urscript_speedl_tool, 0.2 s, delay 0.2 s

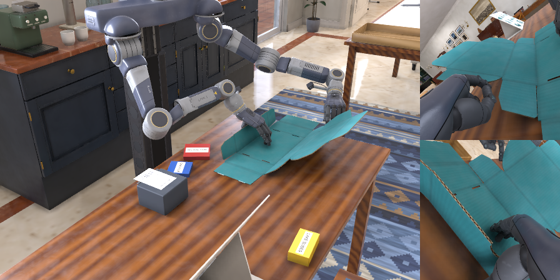R 157 821 1518, 3 100 -2, 96 -4 -29, 89, tips 16 -7 124, 21 104 125, 2 90 124, -12 107 122, -28 103 103. L 458 797 1568, -10 88 -46, 19 47 86, 0, tips 33 -78 94, 26 -104 123, 5 -40 64, -10 -37 59, -22 -37 55. Base. Camera 1596, -1 48 88, 100 3 0

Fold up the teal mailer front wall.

speedl(in_tool([-0.001, -0.002, -0.001, 0.00, 0.00, 0.00]), a=5) # right
rq_move(4) # right
set_thumb([0.000, 0.000, 0.000]) # right
set_index([0.000, 0.000, 0.000]) # right
set_middle([0.002, 0.032, 0.001]) # right
set_ring([0.000, 0.000, 0.000]) # right
set_little([0.000, 0.000, 0.000]) # right
speedl(in_tool([0.102, -0.005, -0.027, -0.09, 0.13, 0.24]), a=5) # left
rq_move(255) # left
set_thumb([0.000, 0.000, 0.000]) # left
set_index([0.010, -0.011, -0.005]) # left
set_middle([0.000, 0.000, 0.000]) # left
set_ring([0.000, 0.000, 0.000]) # left
set_little([0.000, 0.000, 0.000]) # left
set_base([0.001, 0.000, 0.00])
